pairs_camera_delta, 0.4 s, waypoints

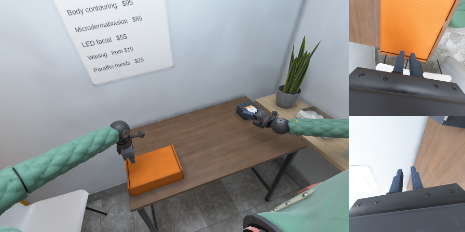R 444 -13 1029, -56 -32 76, 46 64 61, 20. L -213 221 841, 11 76 64, 29 59 -76, 14. Base. Camera 856, -12 -76 -64

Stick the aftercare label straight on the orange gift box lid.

R: position x=+138 y=+16 z=+77 rotation rx=-6.4 ry=+7.2 rz=+26.6 grip=+3 | L: position x=+0 y=+0 z=+0 | base forward=+0 left=+0 turn_left=+0.0
